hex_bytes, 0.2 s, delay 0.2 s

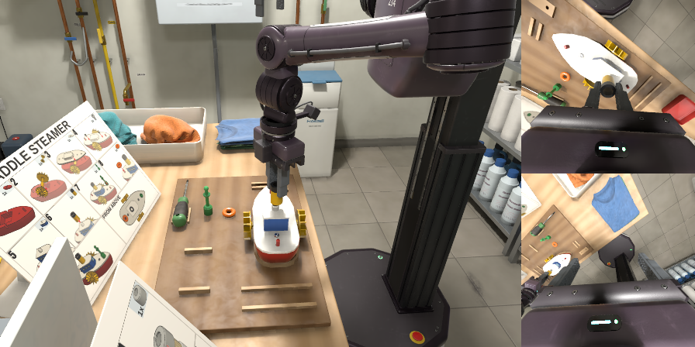R 26 177 1105, 0 100 0, 47 0 88, 110. L 34 451 664, 0 100 0, 54 0 -84, 26. Base. Camera 615, 0 53 85, 100 0 0

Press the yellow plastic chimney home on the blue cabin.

8008008008008008000007F97EB800800800800FFF800800800
